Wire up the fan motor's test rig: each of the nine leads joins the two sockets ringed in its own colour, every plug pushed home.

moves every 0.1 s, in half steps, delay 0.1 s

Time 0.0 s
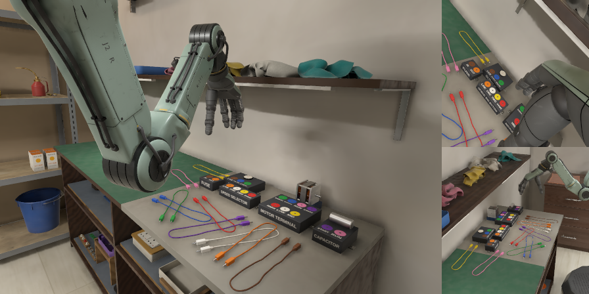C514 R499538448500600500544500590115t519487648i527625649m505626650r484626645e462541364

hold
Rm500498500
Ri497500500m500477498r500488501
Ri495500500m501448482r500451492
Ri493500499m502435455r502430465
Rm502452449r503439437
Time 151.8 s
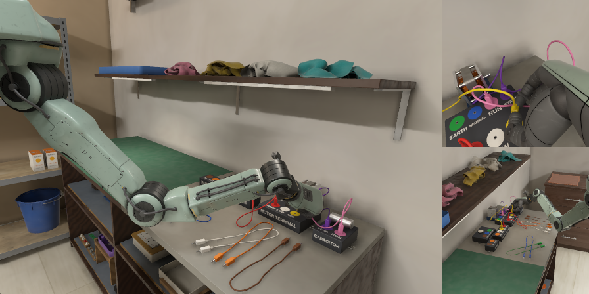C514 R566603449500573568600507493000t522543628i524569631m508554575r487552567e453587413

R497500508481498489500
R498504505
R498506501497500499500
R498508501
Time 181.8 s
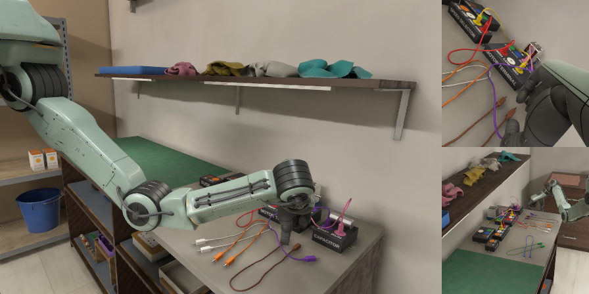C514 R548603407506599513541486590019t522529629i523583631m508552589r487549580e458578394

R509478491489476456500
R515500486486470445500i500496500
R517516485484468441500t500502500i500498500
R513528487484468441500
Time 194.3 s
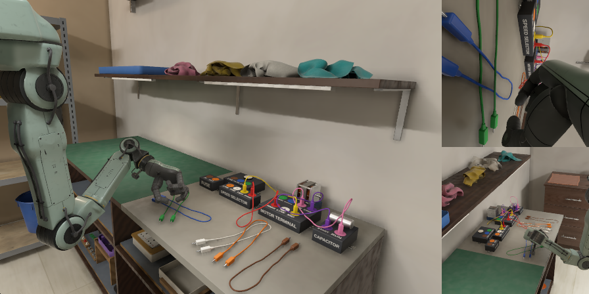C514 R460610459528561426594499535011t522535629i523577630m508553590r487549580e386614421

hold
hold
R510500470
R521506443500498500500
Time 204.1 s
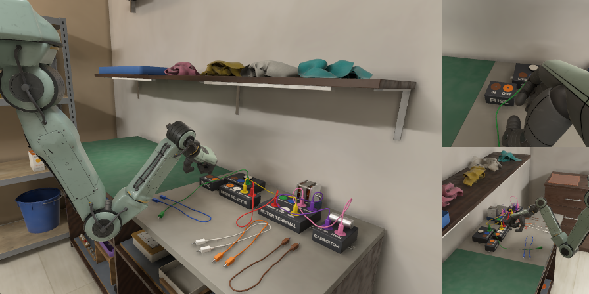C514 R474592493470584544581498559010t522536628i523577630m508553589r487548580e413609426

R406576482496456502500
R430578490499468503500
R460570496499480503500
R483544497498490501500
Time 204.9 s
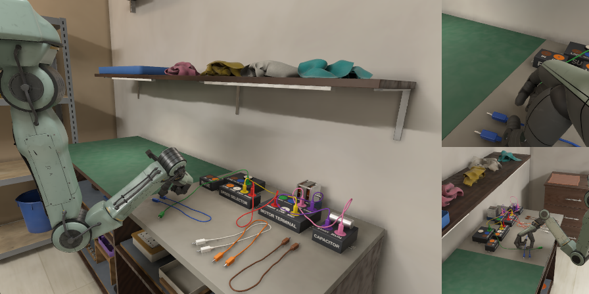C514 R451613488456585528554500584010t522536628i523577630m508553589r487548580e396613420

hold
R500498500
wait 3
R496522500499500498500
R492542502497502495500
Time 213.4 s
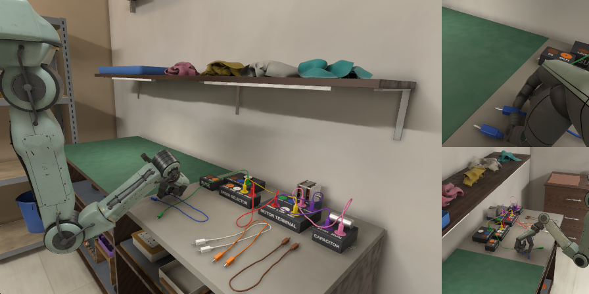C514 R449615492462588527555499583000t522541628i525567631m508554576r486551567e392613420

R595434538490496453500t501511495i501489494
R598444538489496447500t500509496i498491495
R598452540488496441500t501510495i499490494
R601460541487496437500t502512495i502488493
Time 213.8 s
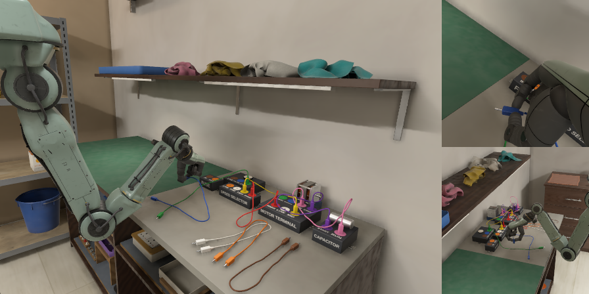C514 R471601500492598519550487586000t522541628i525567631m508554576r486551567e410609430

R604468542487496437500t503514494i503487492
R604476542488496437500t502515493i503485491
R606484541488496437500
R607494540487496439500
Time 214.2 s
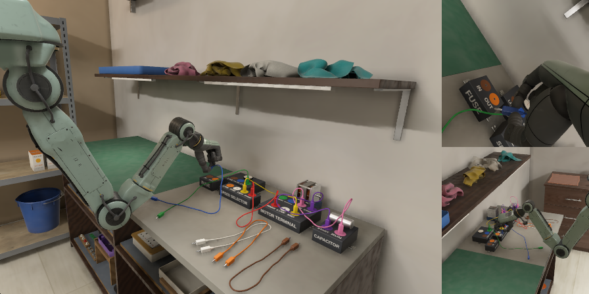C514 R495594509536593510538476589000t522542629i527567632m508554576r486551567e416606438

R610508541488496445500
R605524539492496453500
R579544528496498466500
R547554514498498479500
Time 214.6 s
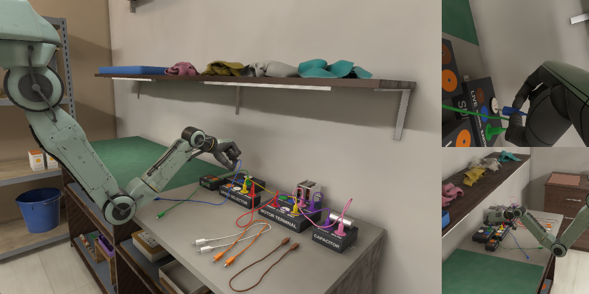C514 R521593518569572504525472593000t521542629i525567632m508554576r486551567e419604442

R520538504
R504516500500500496500
Ri502486492
Rt502509496i501490494m500501499
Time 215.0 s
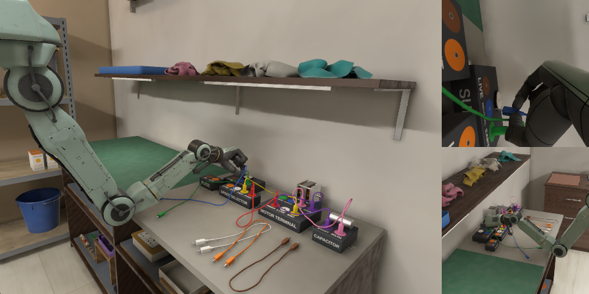C514 R527600520576565503521471593000t521542629i525567632m508554576r486551567e418604441

Rt502507497i501491495
hold
hold
hold
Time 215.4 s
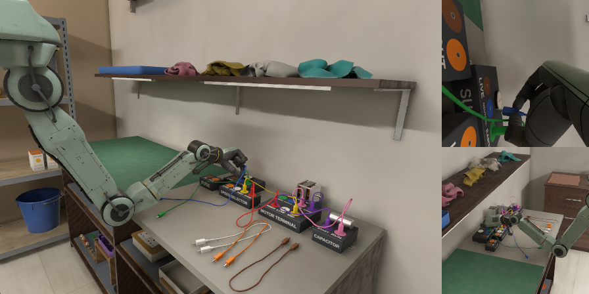C514 R527600520576565503521470593000t522541629i524567632m508555575r486551567e418605441

hold
hold
R497500504493500495500
R495502507484500490500
R493502508479500486500
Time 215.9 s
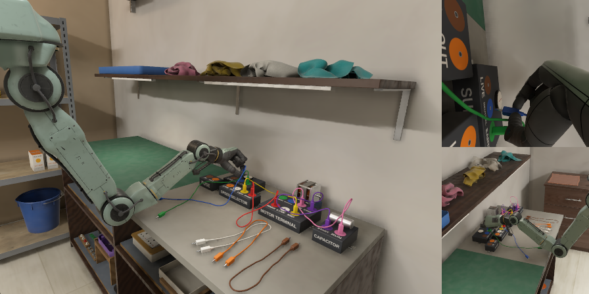C514 R527601520578563501520474594000t522541629i524567632m508555575r486551567e418605441

R494502510479500484500
R493504508479500486500
R493502508483500488500
R496504504490500494500
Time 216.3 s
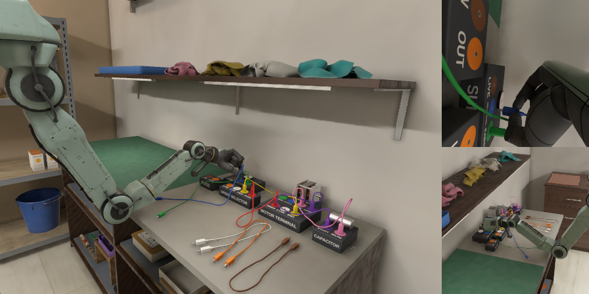C514 R526601521584553491518487597000t522541629i524567632m508555575r486551567e416605444

R499504503
R500506500
R500508500
R500510500
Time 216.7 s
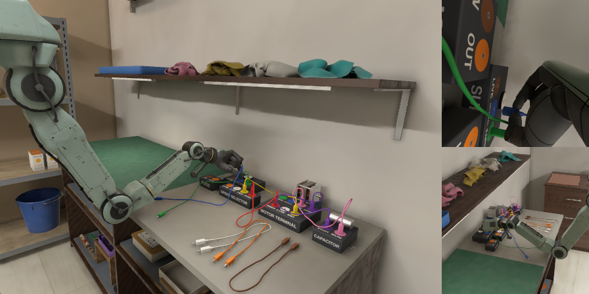C514 R526602522585552490518489598000t522541629i524567632m508555575r486551567e415605444

R500508500
hold
Rt502509496m500499501
Rt502510496i502489494
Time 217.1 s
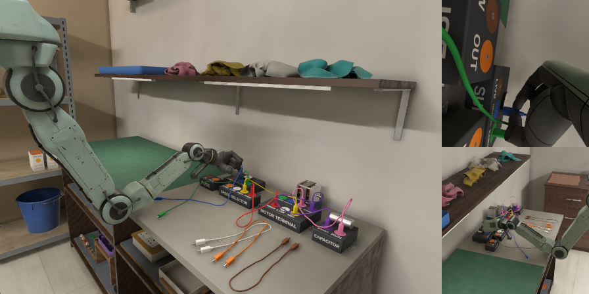C514 R526603522585552490518489598000t522541629i524567632m508554575r486551567e415605444

Rt502512495i503488493
Rt502513494i503487492
R502504499t502517492i503483490
R501512497t504524486i503476483m500500501r500500501
R500518496501500502500t504526484i503474481
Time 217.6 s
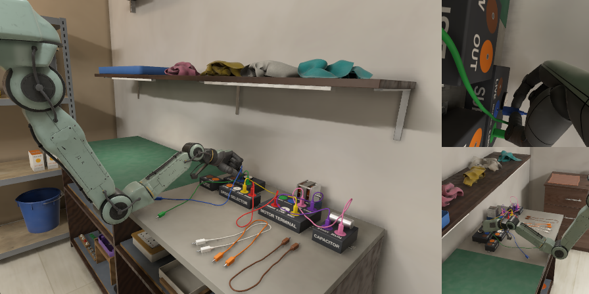C514 R526603522585552490518489598000t521542629i527567632m508554576r486551567e415605444

R502522495m500501500
R502524495t506527483i506473480m500500499r500500499
R502528495
R502530495
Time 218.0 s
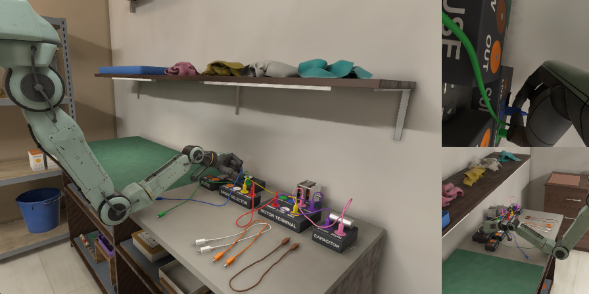C514 R526606522585552491518487598000t519543628i524568633m508554576r486551568e414605443

R502532495
R500534496
R500528496
hold
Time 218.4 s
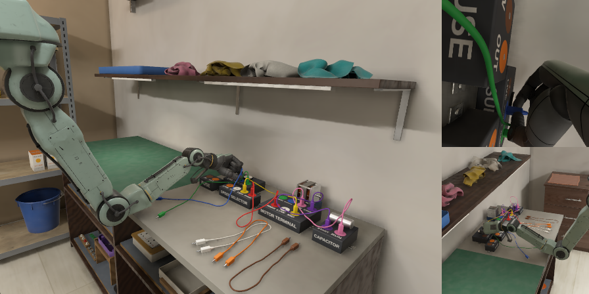C514 R526607521585552491518487597000t519544627i524568633m508554576r486551567e414606442

hold
R501514497t507523487i506474481m500500501r500500501
R501504497t506514493i504484489m500499506r500498505
R502502499t504503499i501497496m500498509r501497508
R496500497t503500501i500501498m500500508r500499507
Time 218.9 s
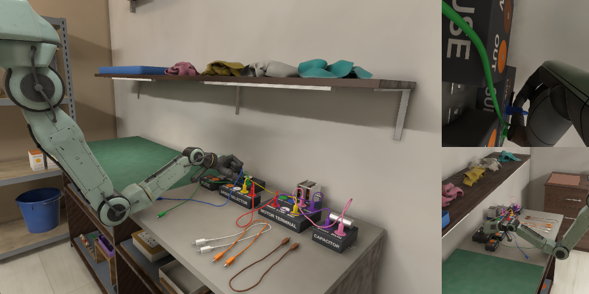C514 R526607521585553491518488598000t519544627i524568633m508553577r486551569e414606442

R470488493t504496501i500505498m500500504r500499507
R439472486501500502500t503492501i499508498m500500503r500500506
R411466471505502520500t501491501i499508498m500500503r500499504
R398474457510504538500t499495501i499504500m499500504
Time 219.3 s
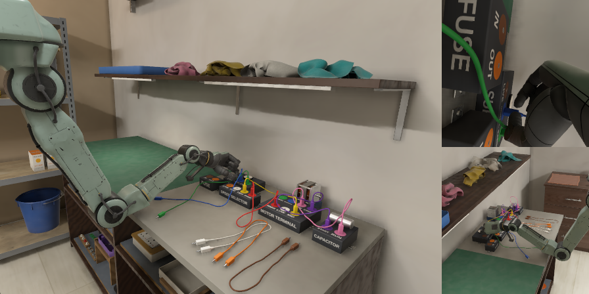C514 R519604520584553491518488598004t523540628i524574630m508552585r486549578e410607441

R402484453514504551500
R412490454517506561500m500500502
R417496454515506566500i500499500
R421500454516506568500i500499500
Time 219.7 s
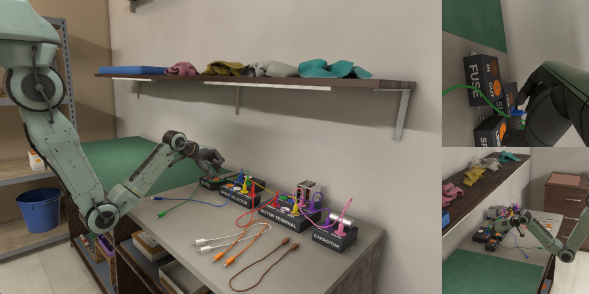C514 R497601510560580496526485596011t522535629i523578630m508552589r486548580e407609437

R423504454517506570500
R426506454518506572500
R427510452518506572500
R424516451518506572500
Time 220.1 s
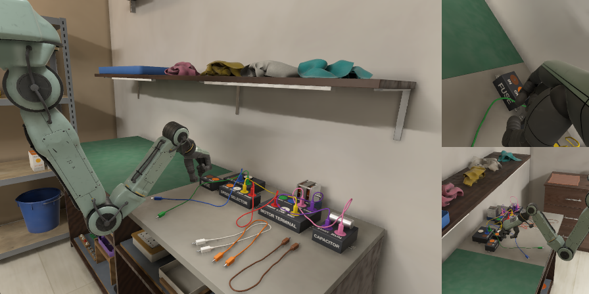C514 R478603501514599507536488592011t522535629i523577630m508552589r486548580e411609433

R416526448517506570500
R410532445518506567500
R419536454513504552500
R435538468507502532500
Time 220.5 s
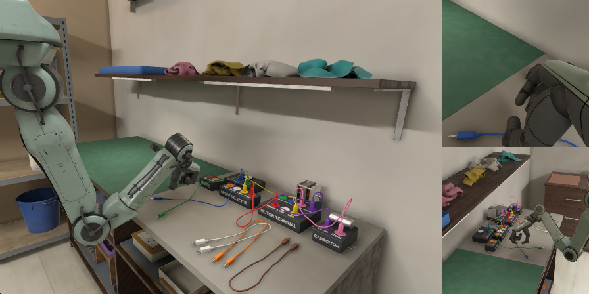C514 R457608490465591521545496589011t522535629i523577630m508552589r486548580e405611424

R461528484504500518500
hold
R500502500499500503500
hold
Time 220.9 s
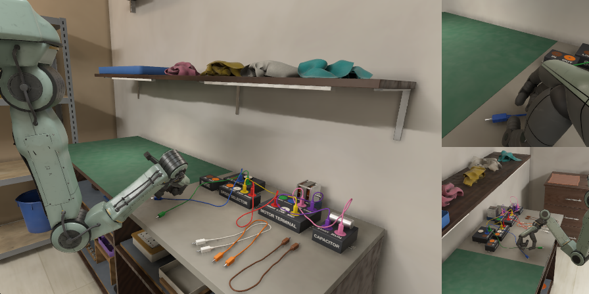C514 R447613486452584526546499589011t522535629i523577630m508552589r486548580e396613420

hold
R487510506499498498500
R475522513497498495500
R473530513497498495500
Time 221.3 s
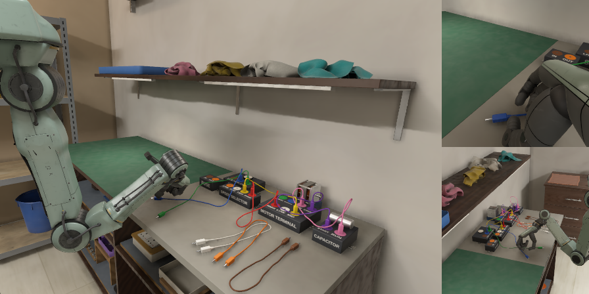C514 R446614487452584525545500589011t522535629i523577630m508552589r486548580e395613420

R479532511496498497500
R487528506
R495522503i500499500
R500512500t500504499i500496500
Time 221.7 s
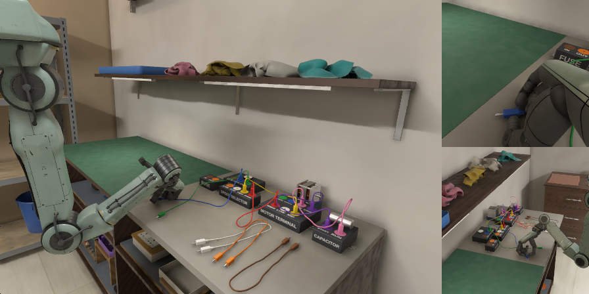C514 R442620489453586522544501590011t522535629i523577630m508552589r486548580e389614418

Ri501495500
R501508502500500500500t500504500i501495500
Ri501495500
R500506500i500495500
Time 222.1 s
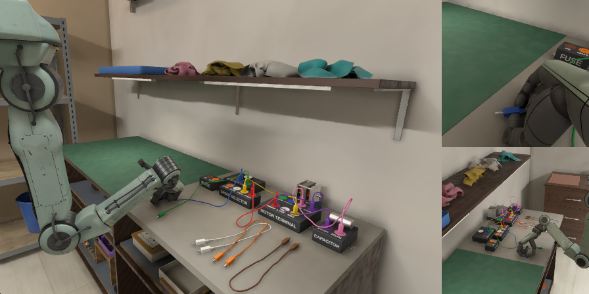C514 R442621489455586522544500590005t523538628i524573631m508552589r486548579e388614418

Rt499502500i500495500
Rt499499500i500498499
Rt500504498i501494497m500500497r500501498
Rt500509496i502491495m500499496r500500496
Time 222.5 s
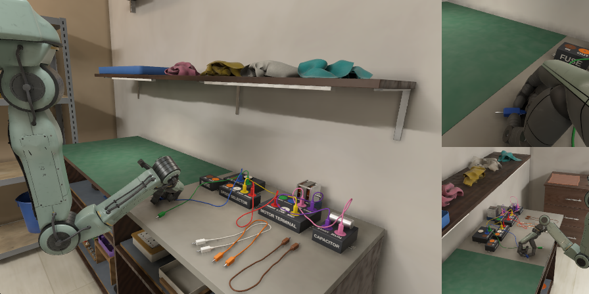C514 R442621489455586522544500590003t523539628i524569631m508552589r486548579e388614418

Rt500510496i502490495
Rm500500496r500500496
Rt500509497i501491496m500500496r500500497
Rm500500496r500500497
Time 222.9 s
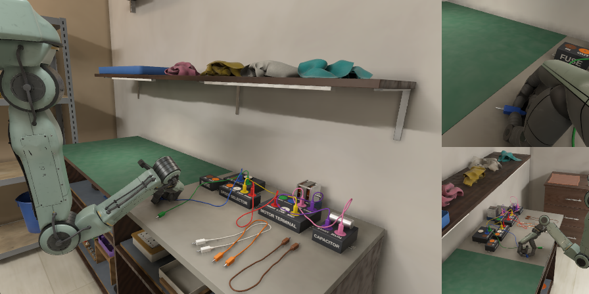C514 R442621489455586522544500590000t523541627i525567630m508552585r486548576e388614418

Rm500500496r500501497
Rt500510496i502490495m500500496r500501497
R500504500i502489495m500500496r500501497
R513480498500500500500t501513494i503487493m500501497r500501497
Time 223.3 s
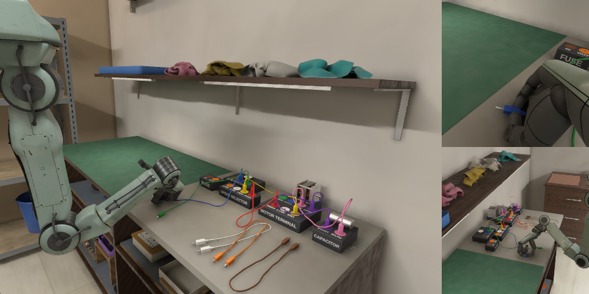C514 R442621489455586522544500590000t523541628i525567630m508552580r486549572e388614418

R532448497500500496500t501514494i503486492r500501497
R563428496500498487500i502486492m500502498r500501497
R588424492498498479500t501509496i499491495r500501498
R605430490499498471500t501508497i501492496r500501498
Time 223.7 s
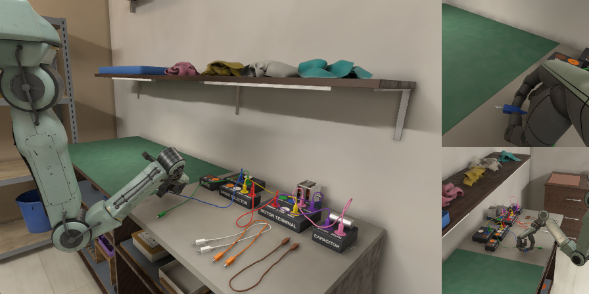C514 R449612488459588522543498590000t522542628i525566630m508553577r486551569e398613421

R611438489498496465500t501507498i501493497r500501499
R614448486496496462500t501509497i501491496
R614456486497496459500t502511495i502490494
R615464485498496456500t502512494i502489493
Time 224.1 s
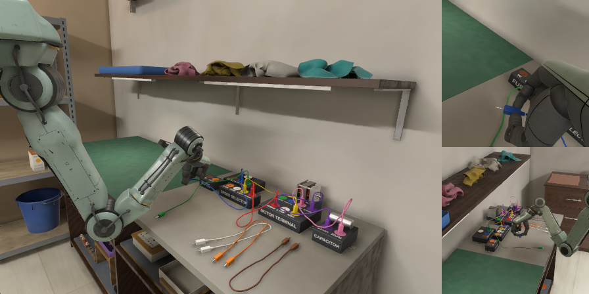C514 R475598486482596520539489591000t521541629i525567631m508554576r486552567e419607427

R615468485499496453500t503513493i503487492
R618472486498496452500t503515493i503486492
R618476486498496452500
R617482484498496452500
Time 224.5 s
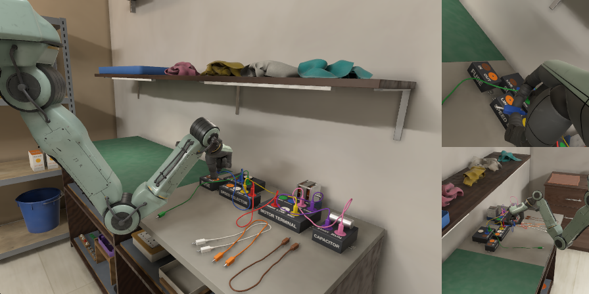C514 R502591482514597518530478593000t522542628i526566631m508554576r486552567e431602427

R619490483500496451500
R622494484501496453500
R623498483499498453500
R623506483498498456500
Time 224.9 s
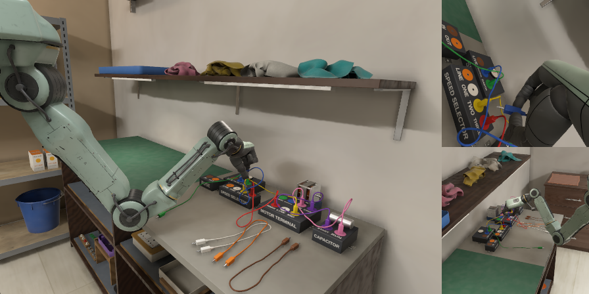C514 R530587479546587519517470594000t521542628i525566631m508554576r486552567e437598426

R622514484499496458500
R615526485500498464500
R606540483500500469500
R583554487499498476500
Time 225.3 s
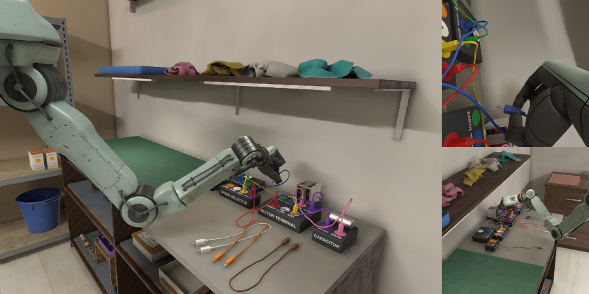C514 R558589475568570520506468595000t521542628i525566631m508554576r486552567e445593424

R556566492500500482500
R530556496501500488500
R508532498
Rt503513494i503487493
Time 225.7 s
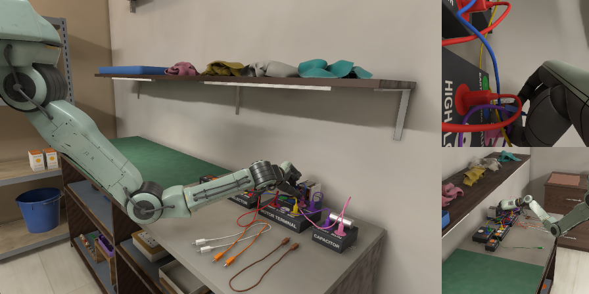C514 R573600473577560520500468595000t521542628i525566631m508554576r486552567e448591422

Rt502509497i502491496
Rt502507497i500493496
Ri497493496
hold
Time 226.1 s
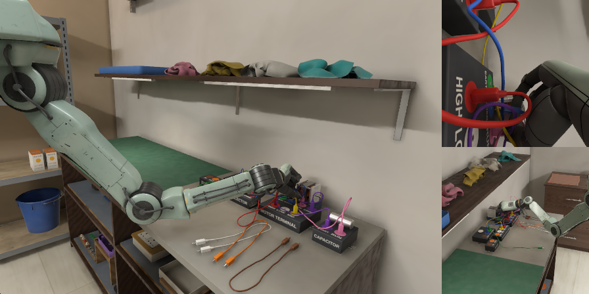C514 R573601473577560520500468595000t521542629i527566631m508554576r486552567e448591422

Ri501492496
hold
R501502502
hold
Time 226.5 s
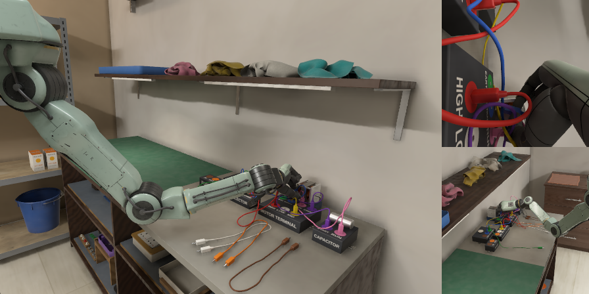C514 R572601473577560520500468595000t522541628i525567631m508554576r486552567e448591422

R500500500
R500500500499500498500
R498500501496494491500
R495500503494488483500
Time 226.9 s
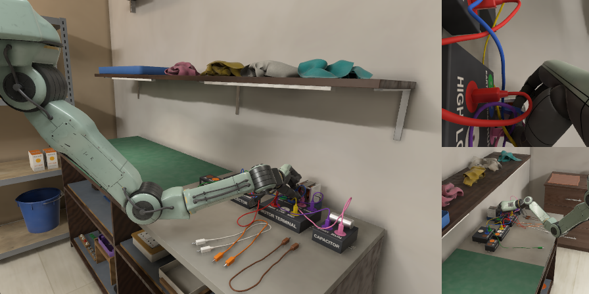C514 R573601473578559520499469595000t522541628i525567631m508554576r486552567e448591423

R493500504494484479500t501508497
R493500504492482475500t502510496i502490495
R495500503490482476500t502511495i502489494
R495502503490482476500t502513494i502487493
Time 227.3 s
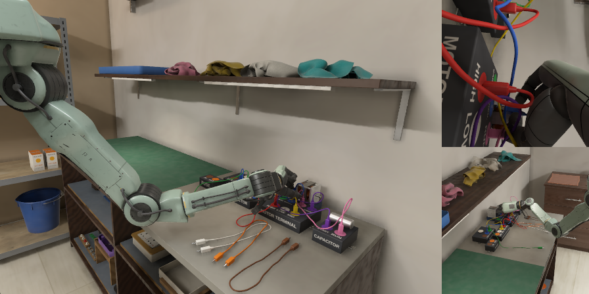C514 R571601474584547527482476596000t522541628i525566631m508554576r486552567e447592421

R495502503491482478500t502514493i502486492
R494502501493486481500t502513494i503487493
R498502501496492488500t502512495i502489494
R500506500t502510496i497491495
